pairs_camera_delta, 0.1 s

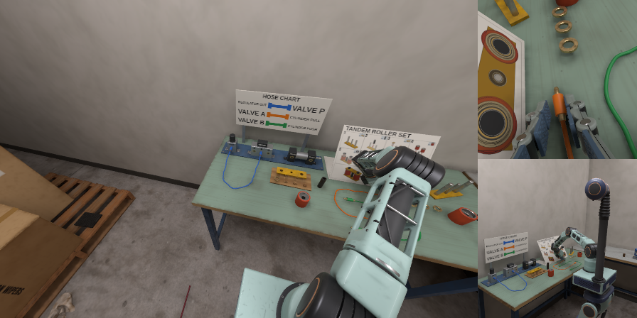R 742 173 810, 69 60 40, -19 69 -70, 22. Base. Head 14 45. Camera 716, 0 -71 -70

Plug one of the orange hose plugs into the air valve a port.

position x=+0 y=+1 z=+0 rotation rx=-0.1 ry=+0.0 rz=+0.1 grip=-22 | base forward=+0 left=+0 turn_left=+0.0 | head pan=-0.1 tilt=+0.0
